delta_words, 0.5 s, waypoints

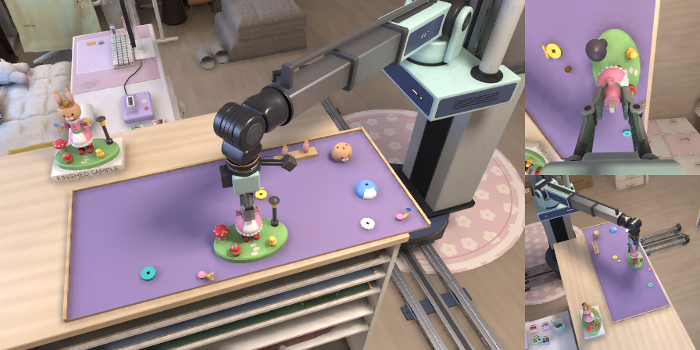R -60 709 600, 0 100 1, 21 1 -98, 26. Base. Camera 1669, -3 71 70, 100 4 0

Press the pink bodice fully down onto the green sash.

R open 12
